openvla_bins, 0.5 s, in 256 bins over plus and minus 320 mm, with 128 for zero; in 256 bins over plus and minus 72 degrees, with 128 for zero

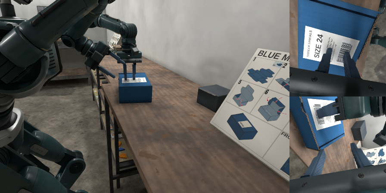R -114 -115 783, 77 52 36, 61 -77 -19, 59. L -71 -91 893, 0 93 37, -99 5 -14, 28. Base. Camera 339, 2 -93 -37

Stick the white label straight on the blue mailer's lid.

132 125 111 124 122 148 185 128 130 129 128 128 128 64 128 128 128
